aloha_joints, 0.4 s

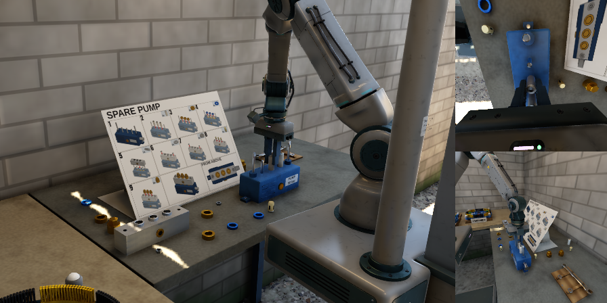R joints -23 34 -43 120 36 39 37, 479 -90 103, 0 -1 -100, 99 15 0, 17. Torso joints 578. Base. Camera -479 844 587, 74 -59 -33, -61 -79 4
[-0.404, 0.596, -0.751, 2.097, 0.635, 0.685, 0.646, 0.15, 0.578, 0.000, 0.000, 0.000]

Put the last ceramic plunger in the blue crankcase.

[-0.405, 0.597, -0.750, 2.096, 0.636, 0.684, 0.647, 0.25, 0.578, 0.000, 0.000, 0.000]
